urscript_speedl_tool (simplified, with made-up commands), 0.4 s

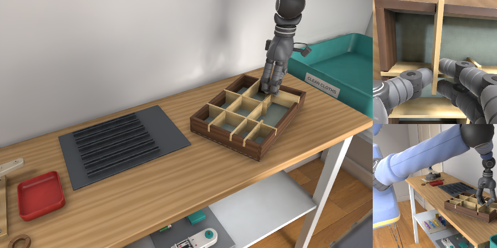R 272 494 828, -4 100 -5, -60 -6 -80, 4, tips 0 -14 176, 15 13 178, -15 12 178. Base. Camera 1425, -2 61 79, 100 4 0

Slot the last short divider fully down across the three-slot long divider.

speedl(in_tool([0.002, -0.006, -0.048, 0.18, 0.00, -0.01]), a=5)
rq_move(239)
set_thumb([0.000, -0.007, 0.001])
set_index([0.000, 0.008, 0.000])
set_middle([0.000, 0.008, 0.001])
set_base([0.000, 0.000, 0.000])
